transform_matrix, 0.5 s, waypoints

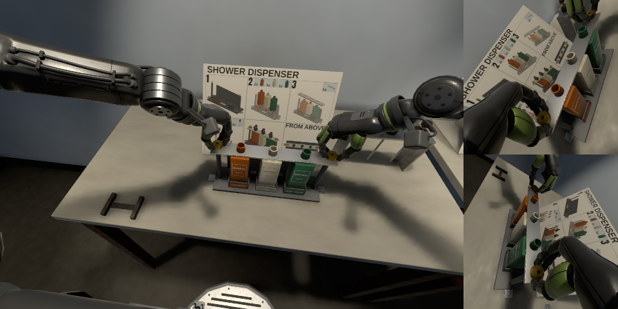R 459 -206 175, -1 -1 -100, 43 90 -1, 18, tips 14 30 124, 24 64 125, 5 63 125, -10 41 57, -22 41 51. L 460 91 175, 0 1 -100, -80 60 1, 18, tips 15 -30 124, 25 -63 126, 6 -64 126, -10 -41 57, -22 -41 52. Base. Head 7 50. Camera 100 7 569, 64 8 -77, 12 -99 0
right matrix: -0.903 0.429 -0.014 0.459 0.429 0.903 -0.007 -0.206 0.009 -0.013 -1.000 0.175; gripper: 0.018; thumb: 0.014 0.030 0.124; index: 0.024 0.064 0.125; middle: 0.005 0.063 0.125; ring: -0.010 0.041 0.057; little: -0.022 0.041 0.051
left matrix: -0.600 -0.800 0.001 0.460 -0.800 0.600 0.014 0.091 -0.012 0.007 -1.000 0.175; gripper: 0.018; thumb: 0.015 -0.030 0.124; index: 0.025 -0.063 0.126; middle: 0.006 -0.064 0.126; ring: -0.010 -0.041 0.057; little: -0.022 -0.041 0.052
base: 0.000 0.000 0.000
head: 0.122 0.873

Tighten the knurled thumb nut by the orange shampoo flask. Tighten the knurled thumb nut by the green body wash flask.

right matrix: -0.490 0.871 -0.016 0.459 0.872 0.490 -0.005 -0.205 0.004 -0.016 -1.000 0.175; gripper: 0.004; thumb: 0.018 0.050 0.117; index: 0.023 0.056 0.122; middle: 0.006 0.055 0.122; ring: -0.011 0.042 0.056; little: -0.021 0.041 0.051
left matrix: -0.952 -0.308 0.000 0.460 -0.308 0.951 0.007 0.091 -0.002 0.007 -1.000 0.174; gripper: 0.004; thumb: 0.017 -0.044 0.120; index: 0.022 -0.051 0.122; middle: 0.005 -0.056 0.122; ring: -0.010 -0.042 0.056; little: -0.022 -0.041 0.051
head: 0.117 0.872
